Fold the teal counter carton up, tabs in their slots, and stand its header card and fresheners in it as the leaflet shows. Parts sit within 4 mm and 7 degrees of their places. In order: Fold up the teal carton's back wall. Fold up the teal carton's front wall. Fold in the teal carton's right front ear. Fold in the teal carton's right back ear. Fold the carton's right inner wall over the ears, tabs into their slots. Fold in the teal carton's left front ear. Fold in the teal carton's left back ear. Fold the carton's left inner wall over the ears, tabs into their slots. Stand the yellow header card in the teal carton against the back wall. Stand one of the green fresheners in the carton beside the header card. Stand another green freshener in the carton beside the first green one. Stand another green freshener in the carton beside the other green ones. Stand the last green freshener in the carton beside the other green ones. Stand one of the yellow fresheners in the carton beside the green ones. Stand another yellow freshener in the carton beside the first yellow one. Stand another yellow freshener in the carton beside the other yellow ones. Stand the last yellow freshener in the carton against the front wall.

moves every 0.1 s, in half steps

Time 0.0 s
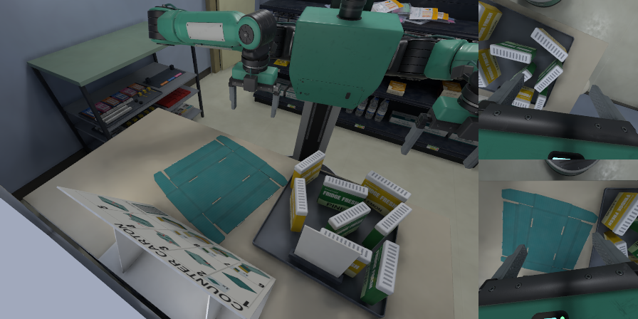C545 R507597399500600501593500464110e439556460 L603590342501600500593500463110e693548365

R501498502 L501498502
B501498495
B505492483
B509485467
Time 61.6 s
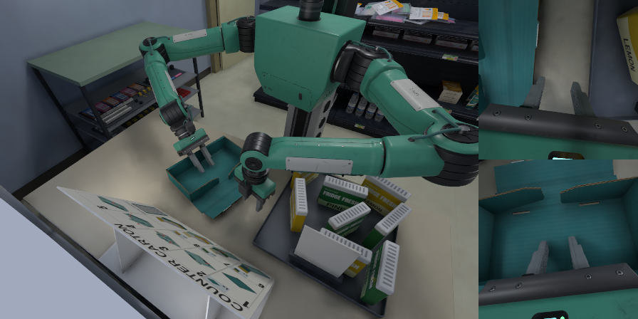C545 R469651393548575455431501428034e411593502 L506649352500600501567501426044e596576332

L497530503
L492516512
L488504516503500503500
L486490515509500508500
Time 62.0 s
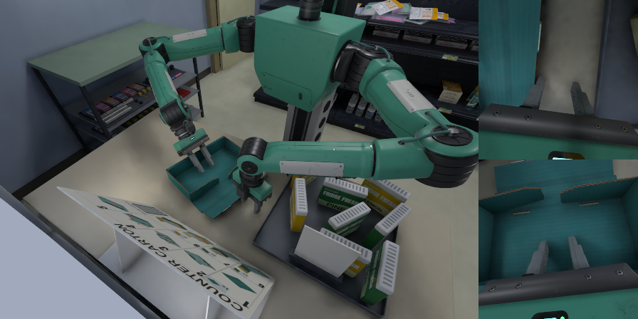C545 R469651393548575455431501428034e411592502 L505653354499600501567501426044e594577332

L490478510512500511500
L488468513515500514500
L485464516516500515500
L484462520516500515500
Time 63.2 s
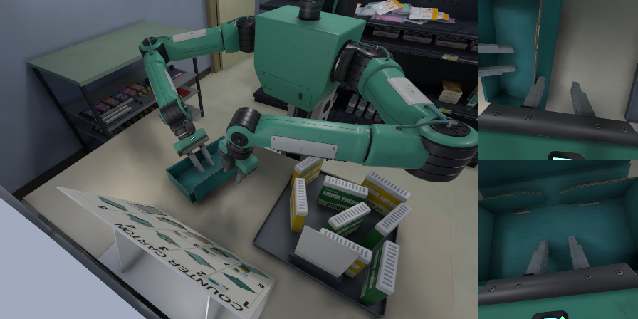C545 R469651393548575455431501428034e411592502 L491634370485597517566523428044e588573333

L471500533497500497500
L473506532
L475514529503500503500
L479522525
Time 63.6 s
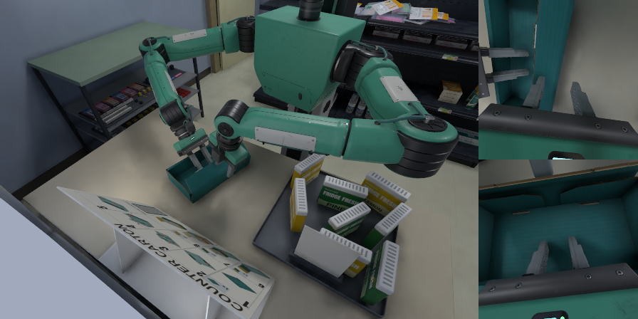C545 R469651393548575455431501428034e411593502 L484635377485597516566522428044e579573334

L484528520504500501500
L488532516
L495534509
L500528503499502499500
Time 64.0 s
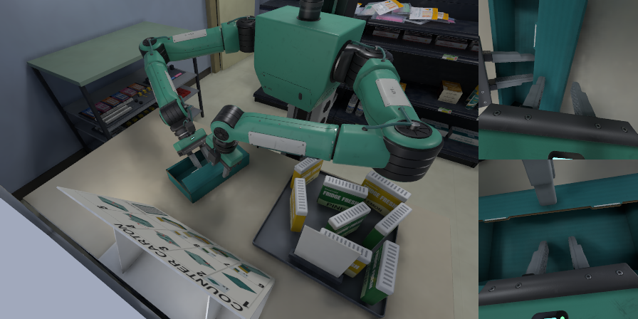C545 R469651392548575455431501428034e411593502 L481640380483597518566525429044e576576335

L504520498497502497500
hold
hold
hold
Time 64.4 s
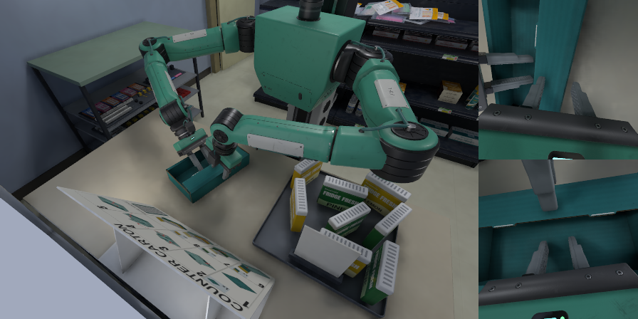C545 R469651392548575455431501428034e411593502 L481642380484597517565524428045e575577335

R500514500 L506504497497500497493
L506504497494500495500
R499514501 L506516497488500489500
L504528498485500483500
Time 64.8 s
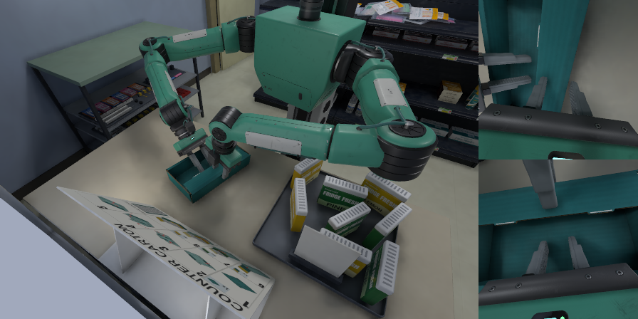C545 R469651392548575455431501428034e411593502 L481643380487598513566518427038e573575336

L503532500484500482500
L501534501483500484500
L501536499481500482500
L503530497481500482500e451492520
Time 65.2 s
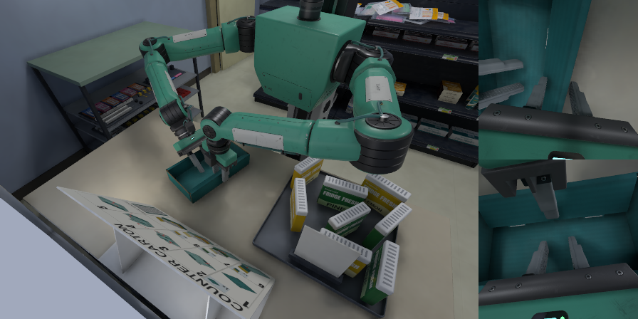C545 R469651392548575455431501428034e411593502 L481648380499600501567502426038e563574339

L504524496483500484500e458492518
L504518498485500486500e465492517
L503512497491500492500
hold
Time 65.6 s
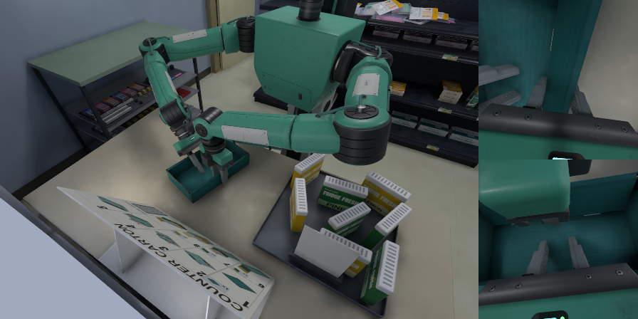C545 R469651392548575455431501428034e411593502 L481651380508599492567489426038e556572342

L504502496
hold
L504502496499500499490
L505502494499500499490
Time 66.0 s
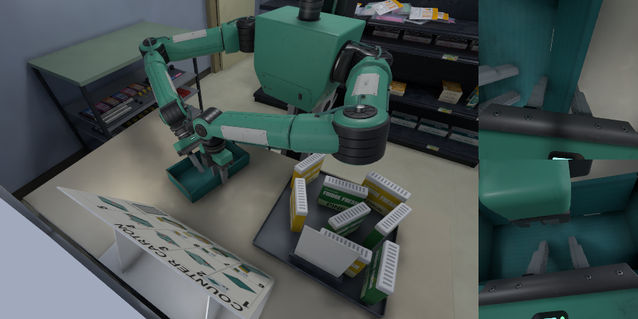C545 R469651392548575455431501428034e411593502 L481652380508599491567488426032e556572342

L505502494499500499462
L505500494497500497500
L505502494
L505502494497500497500
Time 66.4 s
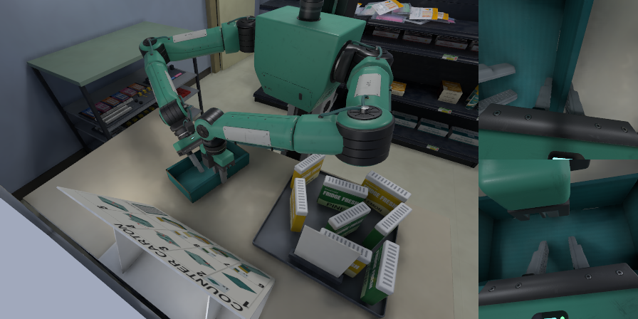C545 R469651393548575454431500428034e411593503 L482651379507599493567490426019e557572342

L504502496499500499500
L504502496499500499500
L503502500499500499500
L504500498500500500500
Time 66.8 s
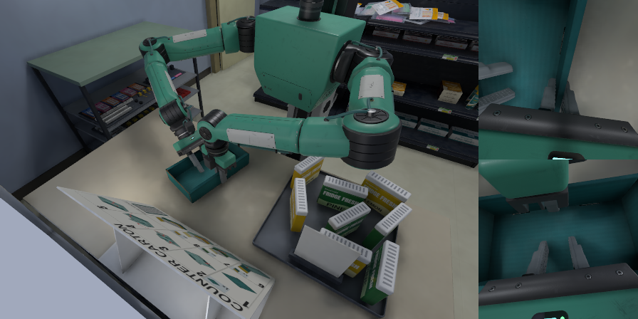C545 R469651393548575454431501428034e411593503 L482651379504600496567494426010e560573340

L504500498500500500500
L503500497500500500500
R500514500 L503500497500500500500
L503500497500500500500
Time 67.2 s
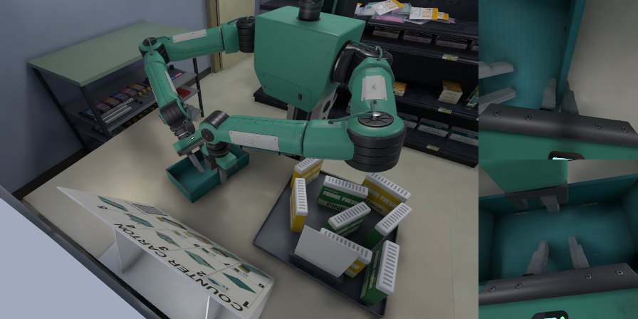C545 R469651393548575455431501428034e411593503 L482651379502600498567498426009e562574339

L503500497500500500500
hold
hold
L503502500499500499506
L501506501
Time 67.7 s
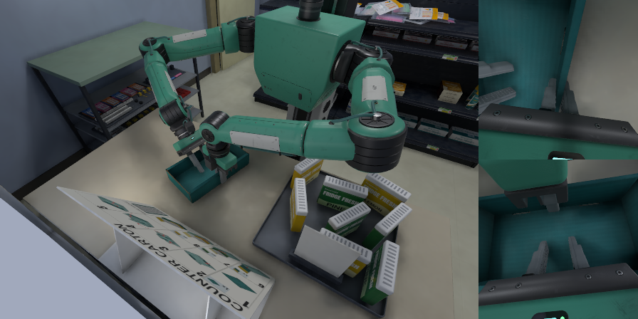C545 R469651393548575455431501428034e411593503 L482651379501600499567498426009e563574339

L501512501
L501516501
L501520501499500499506
L501522501
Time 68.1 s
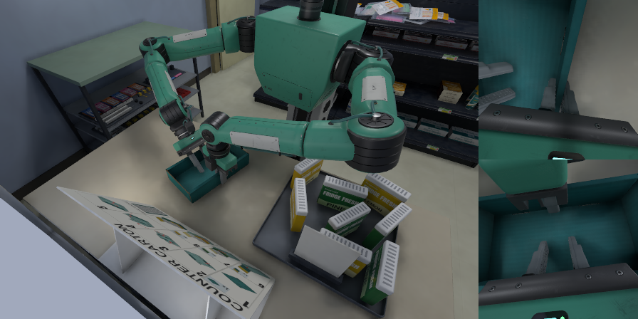C545 R469651393548575455431500428034e411593503 L482652379501600498567498426010e562575339

L501518501499500499506
L500514500
L500508500
L501504501
L501502501
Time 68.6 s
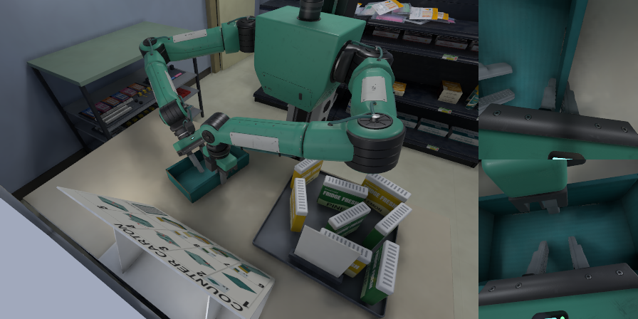C545 R469651393548575455431501428034e411593503 L482653379501600498567498426009e562575339

hold
hold
L501480501503500500513
L501458501504500501500
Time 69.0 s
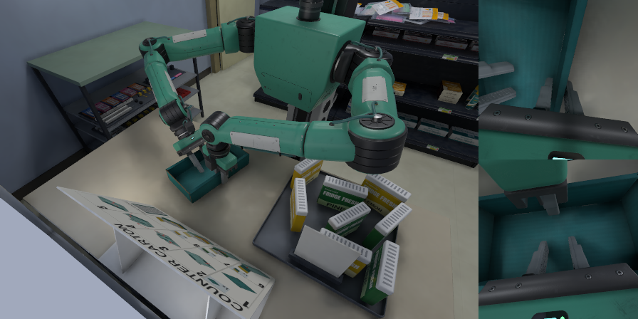C545 R469651393548575455431501428034e411593503 L482650379501600500567500426022e563575339

L500440500
L501438499
L504452496500500500500
L507472493
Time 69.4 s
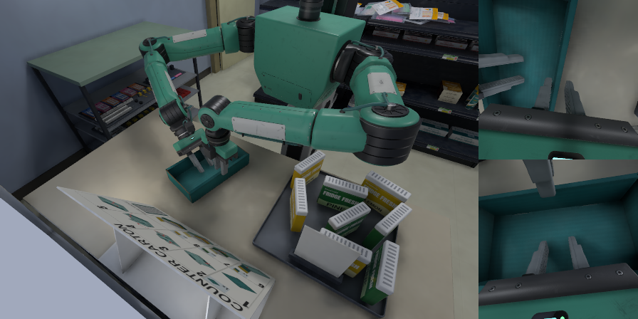C545 R469651393548575455431501428034e411593503 L483639379500600500567500426022e565569339

L508492491
L508508491
L507520496
L504524498e497506500
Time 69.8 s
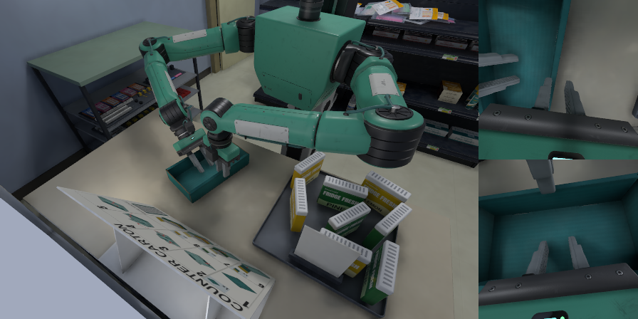C545 R469651393548575455431501428034e411593503 L484641377500600500567500426022e567570338

L501524499
L501526499
L501530499
hold
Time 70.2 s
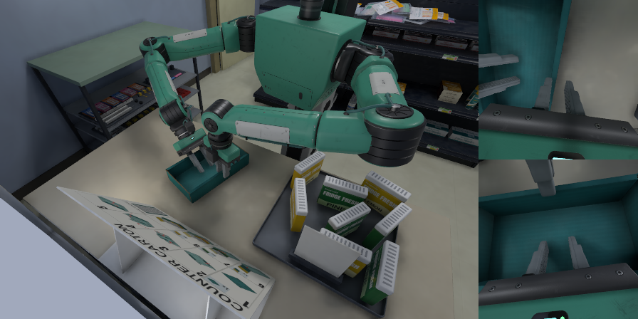C545 R469651393548575454431500428034e411593502 L484641378499600501567501426022e567569338

L503518497
L503502497
L505480494
L505462494
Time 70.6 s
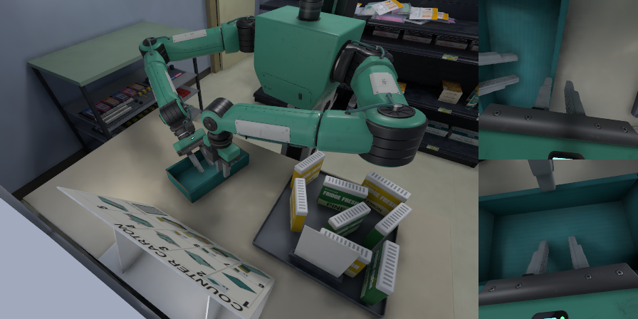C545 R469651393548575455431501428034e411593503 L484638377500600500567500426022e567569338

L504468498
L503486500
hold
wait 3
L501502499
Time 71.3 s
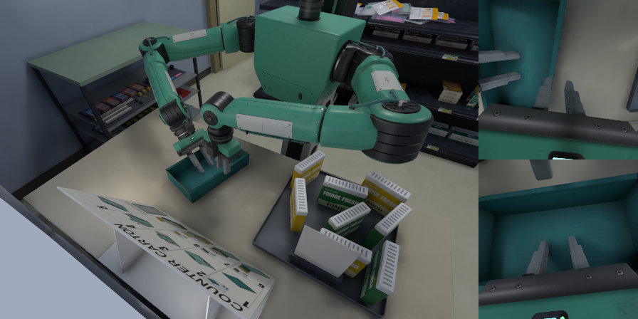C545 R469651393548575455431501428034e411593503 L485635376500600500567500426022e568567338

hold
hold
hold
R490478510 L503464500500500500512
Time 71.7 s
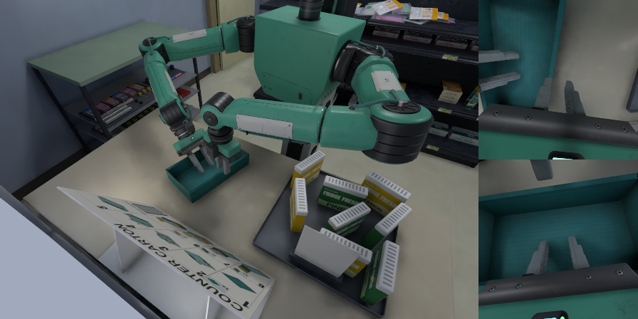C545 R469651393548575455431501428034e411593503 L485635376500600500567500426023e568567338

R482442522e492464529 L506428497500496500500
R477406533 L521406487500486500500
R472398548502500504500 L542406473500472500500
R465422569507502507500 L561428453500454500500e572464491
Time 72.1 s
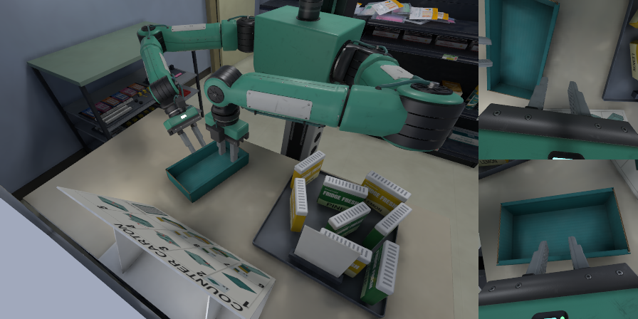C545 R462632401546577455431500428034e409583512 L490616371500600500578500438034e575558337

R456448590512502511500 L575454436500440500500e587476489
R452464603515502514500 L583470430500432500500e596490489
R452470609516504515500 L584476428500432500500e597496493
R452472609516504515500 L586478427500432500500
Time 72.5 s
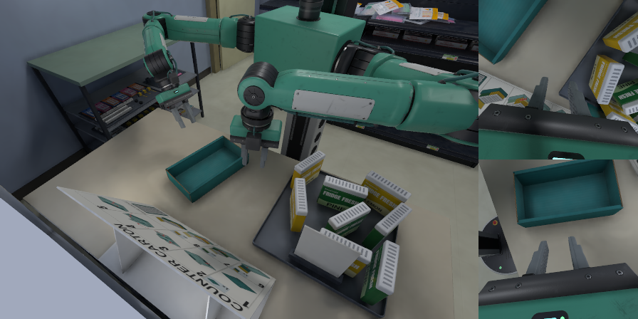C545 R451625424536585462428500430034e410576533 L509609355500600500599500485034e597554335

R451470610517502514500 L587480428501430499500
R452470609517502514500 L586480430501432499500
R454472605516504515500e526488580 L586480427500432500500e584506510
R463476586513502512500 L586478427499432499500e580504515
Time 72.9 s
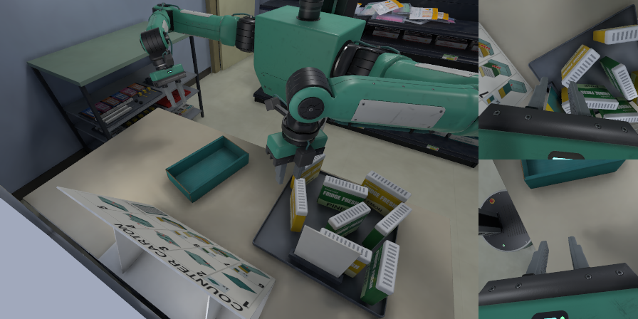C545 R441618447526592471427499432034e415574553 L527604339499600500593500538034e619556337

R472482564510502510500 L586478427499430499500e573508516
R485492536 L584480428500432500500
L579480431500436500500
L565484443500448497500
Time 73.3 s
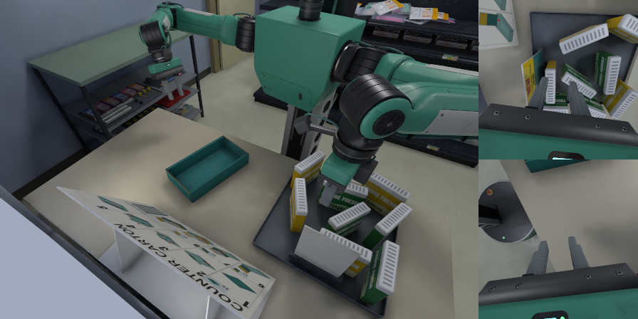C545 R438617453523594474426500433034e418574560 L545600323499600500562500578034e635559341

L547488462500464497500
L525494482500480500500
R500498503 L508496497
hold
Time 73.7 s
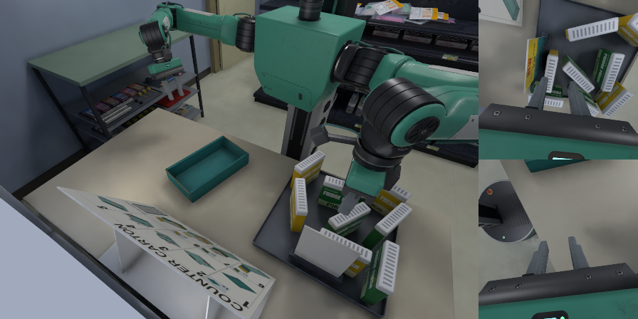C545 R438617453523594474426500433034e418574559 L550599319500600501552500586034e639561342

hold
hold
hold
R503498503
L500498503
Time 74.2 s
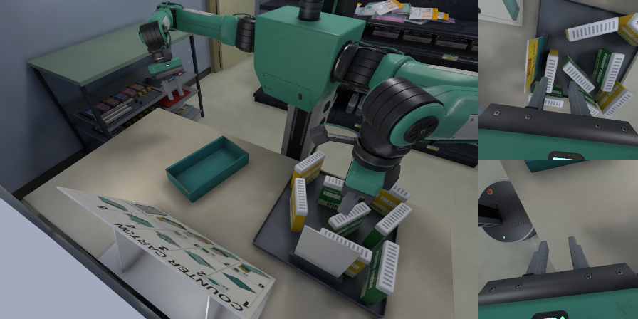C545 R439617453523594474426500432034e418574559 L550599319500600500552500586034e639561342

hold
hold
hold
L487506476501502499500
L472516451504502496500e451484484
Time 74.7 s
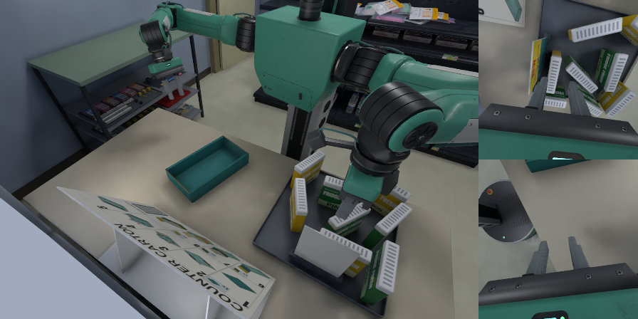C545 R439616453523594474426500433034e418574560 L547600316501600502553498585034e637560341

L466528440507502496500
R501500501 L469536443507504496500
L481546465
L495548490
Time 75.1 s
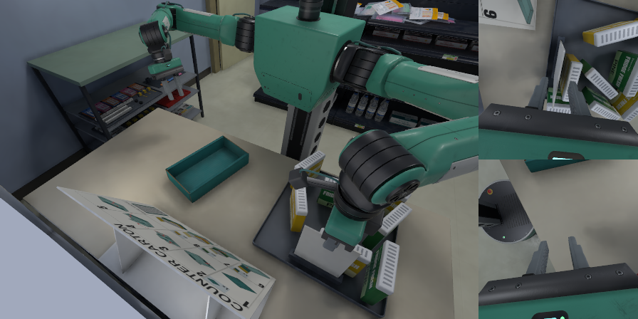C545 R438617453523594474426500432034e418574560 L542609305504600506554493584034e626560338

L503546503
L504538504
L503522503
hold
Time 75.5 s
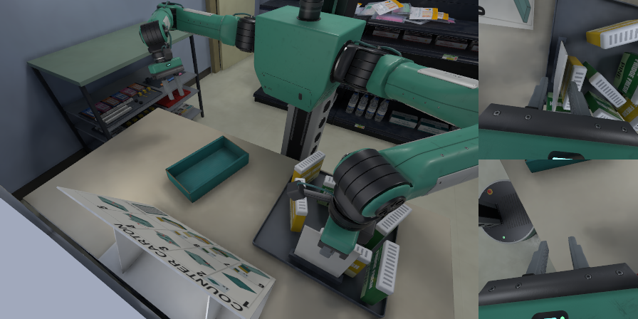C545 R439617453523594474426500432034e418574560 L542616306504600505554493584034e627563337

hold
L501498501
L501498501500500500466
hold
hold
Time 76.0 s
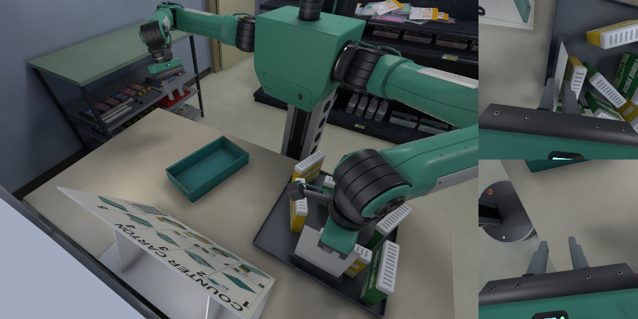C545 R439617453523594474426500432034e418574560 L542616306504600505554493584004e627563337

hold
hold
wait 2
L501494501
L501484501
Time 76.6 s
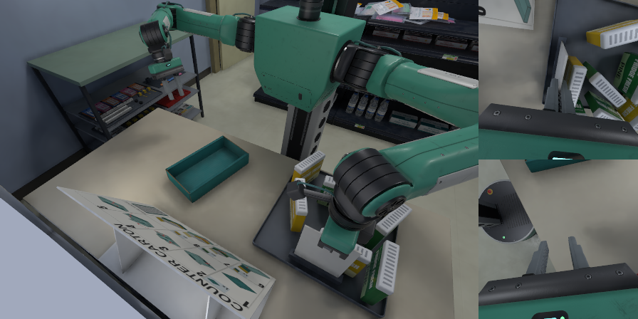C545 R439617453523594474426500432034e418574560 L542616306504600505554493584002e627563337

L501454501
L502422504
L502400504e485460505
L499388504
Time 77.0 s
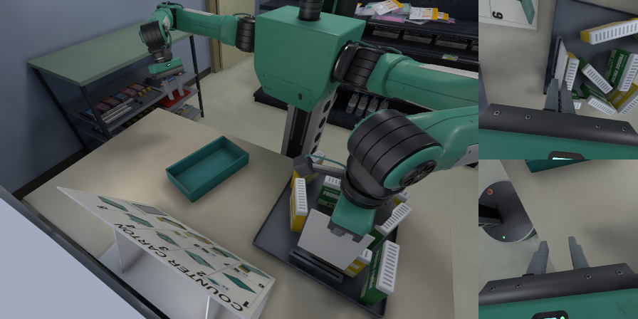C545 R439617453523594474426500432034e418574560 L542597306503600505554494584002e626558338

L482392513500502500500
L461410527500506500500
L432446543497508500500
L411480556499510501500e431472498
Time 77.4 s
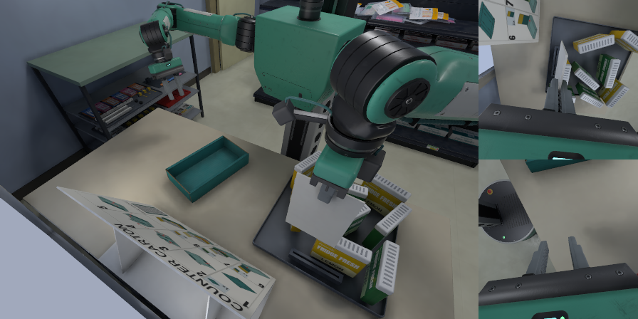C545 R439617453523594474426500432034e418574560 L530582313503600504558494581002e617549338

L403500562499510501500e425476498
L401502561497510503500e421482499
L401502561497512503500e418486502
L403502562497512503500e412488505
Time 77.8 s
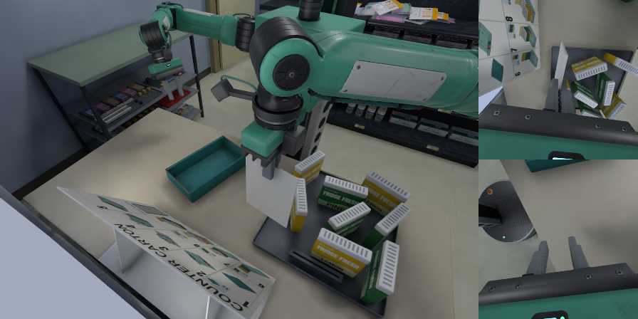C545 R439617453523594474426500432034e418574560 L508582326503600502565496576002e600545339

L403502562497510503500e411488510
L403502562499510504500e410490514
L401502561499510504500e406492518
L404504561497510503500e403496524
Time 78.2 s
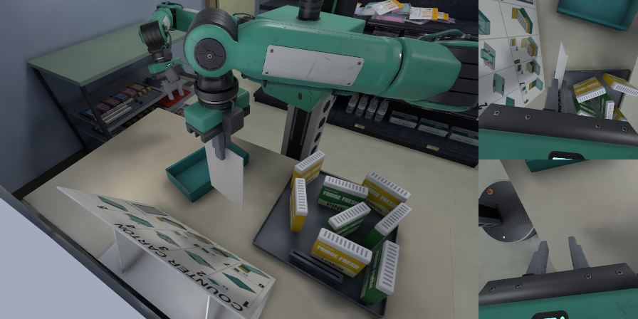C545 R439617453523594474426500432034e418573560 L485583340501600501570498571002e580542342

L406510565497510503500e405498528
L410518569499508501500
L419528575499504501500
L429538576
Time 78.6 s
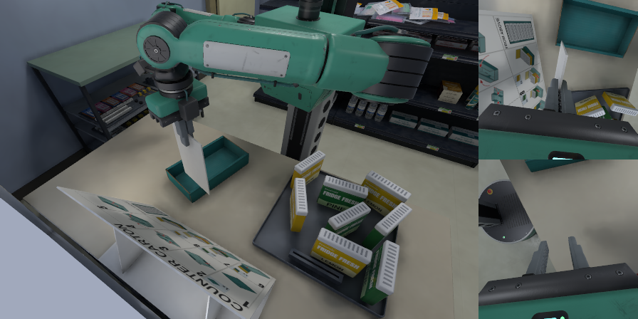C545 R438617454523594474426500432034e418574560 L465589356501600500574500568002e560542348

L433542577
L436542574
L447534562
L464524543e455510527
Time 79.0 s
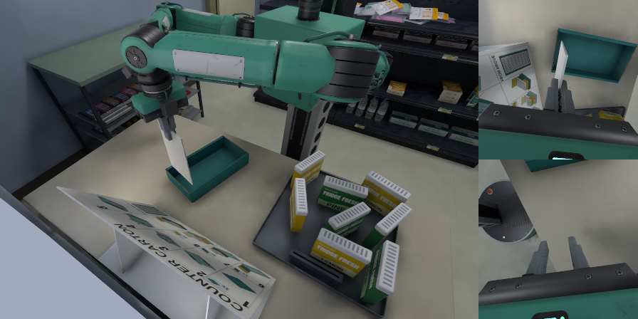C545 R438617454523594474426500432034e418573560 L452598371501600500574500568002e545546355

L482512522e476504516
hold
hold
hold
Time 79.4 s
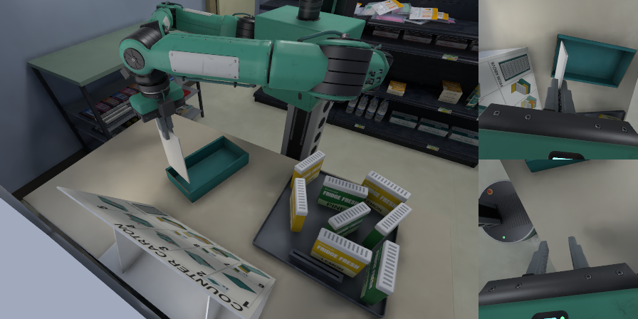C545 R439617453523594474426500432034e418573560 L450599372500600500574500568002e543546357

hold
hold
L504498501
L506498500
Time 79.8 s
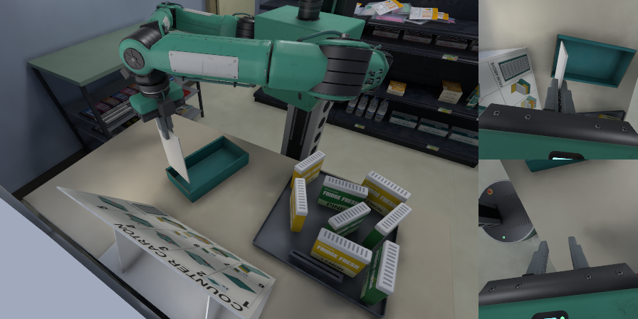C545 R438617454523594474426500432034e418573560 L450599373500600500574500568002e543546357

hold
hold
hold
L500528497
L497558492501500499500
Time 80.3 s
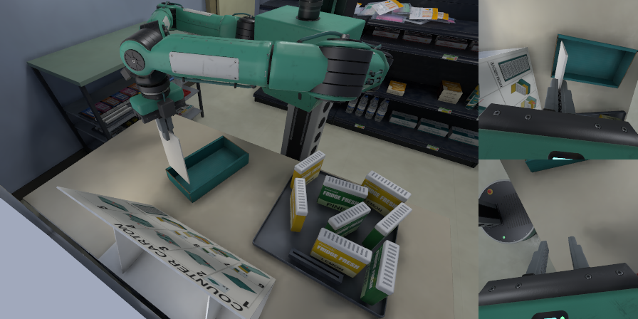C545 R439617454523594474426500432034e418573560 L450601372500600500574500568002e543547357

L495572490503500497500
L495566490
L496540493503500500500
L497510494
